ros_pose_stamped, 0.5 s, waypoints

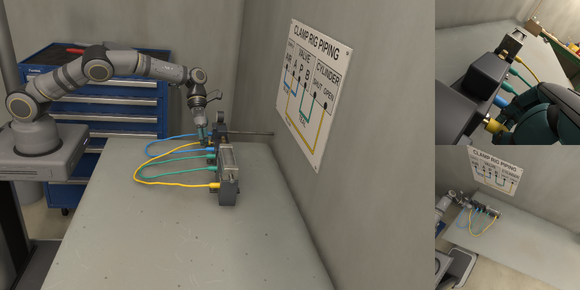R 617 -43 56, 20 -9 -98, -11 -99 7, 7, tips 11 29 104, 19 48 105, 5 49 105. Base. Camera 540 -991 571, 11 87 -48, 99 -8 9
pose: {position: {x: 0.6169, y: -0.0431, z: 0.0565}, orientation: {x: 0.992, y: -0.053, z: 0.104, w: 0.039}}
gripper: {position: 0.0071}
thumb: {thumb_x: 0.0112, thumb_y: 0.0286, thumb_z: 0.1035}
index: {index_x: 0.0191, index_y: 0.0479, index_z: 0.1050}
middle: {middle_x: 0.0055, middle_y: 0.0488, middle_z: 0.1050}
base: {forward: 0.0000, left: 0.0000, turn_left: 0.000}

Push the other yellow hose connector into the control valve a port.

pose: {position: {x: 0.6288, y: -0.0392, z: 0.0562}, orientation: {x: 0.992, y: -0.051, z: 0.105, w: 0.038}}
gripper: {position: 0.0000}
thumb: {thumb_x: 0.0188, thumb_y: 0.0688, thumb_z: 0.0784}
index: {index_x: 0.0148, index_y: 0.0247, index_z: 0.0940}
middle: {middle_x: 0.0031, middle_y: 0.0270, middle_z: 0.0921}
base: {forward: 0.0001, left: -0.0001, turn_left: 0.000}
